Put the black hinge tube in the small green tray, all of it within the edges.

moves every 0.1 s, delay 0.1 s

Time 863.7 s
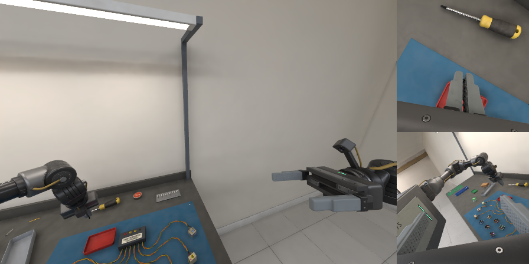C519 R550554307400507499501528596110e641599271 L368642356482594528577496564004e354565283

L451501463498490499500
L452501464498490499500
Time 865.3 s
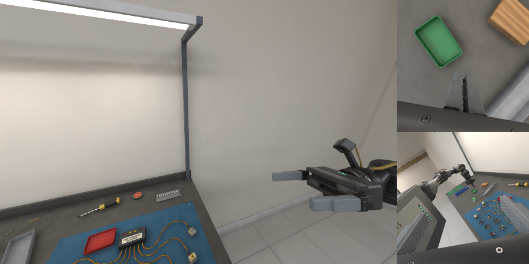C519 R550554307400507499501528596110e641599271 L292650299481598508536499593004e343567249

L477510483
L484508489
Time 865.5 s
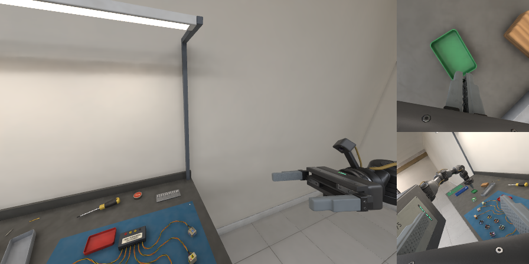C519 R550554307400507499501528596110e641599271 L286652294481598507533500594004e343567251

L492504494
hold
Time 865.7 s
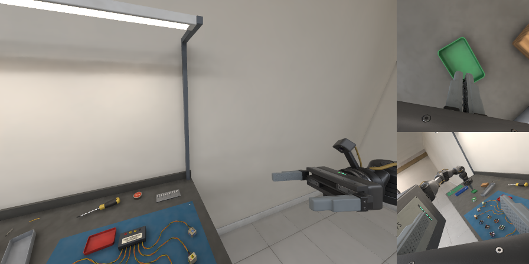C519 R550554307400507499501528596110e641599271 L283654292481598507533500594004e344568253

L500500500
hold
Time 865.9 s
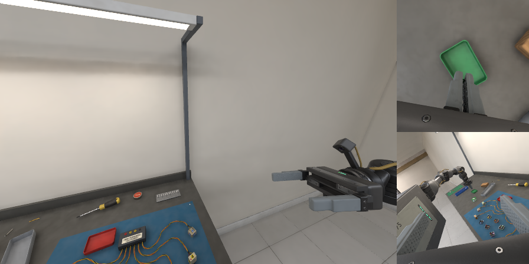C519 R550554307400507499501528596110e641599271 L282654292480598507533500594004e344568253

hold
L500508501
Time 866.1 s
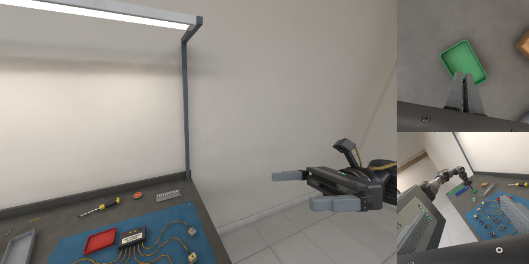C519 R550554307400507499501528596110e641599271 L282654292480598507533500594004e343568253

L500516502
L501521502
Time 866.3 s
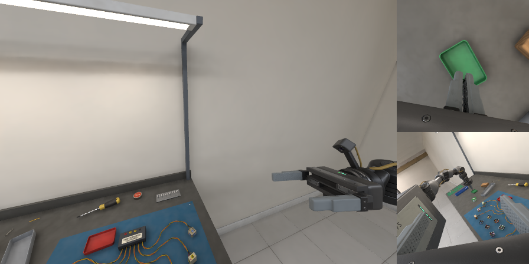C519 R550554307400507499501528596110e641599272 L282657293481598507533500594004e344569254

L501520500
L501516500
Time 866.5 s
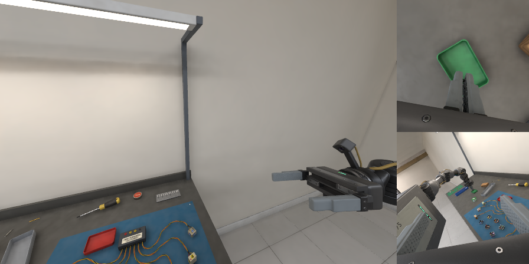C519 R550554307400507499501528596110e641599271 L283660293481598507533500594004e344570255

L501509499
L501504500
